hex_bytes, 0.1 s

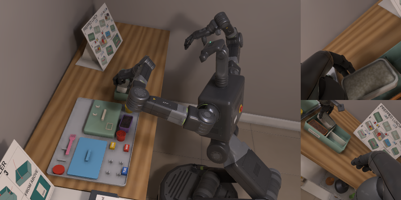R 397 1039 1812, 0 100 0, -99 0 11, 96, tips 15 -12 123, 21 106 124, 4 106 125, -13 107 122, -28 104 102. L -5 1235 1655, -10 99 4, 98 10 -19, 51, tips 15 -13 124, 24 -79 125, 6 -79 125, -11 -43 56, -22 -42 51. Base. Camera 1321, 8 62 78, 99 -12 0

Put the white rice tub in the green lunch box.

8008008008008008000008008008008008008008008008008008008008008008008068088418037FA7EF9FE800800800800800800800800800800800800800800800800800800
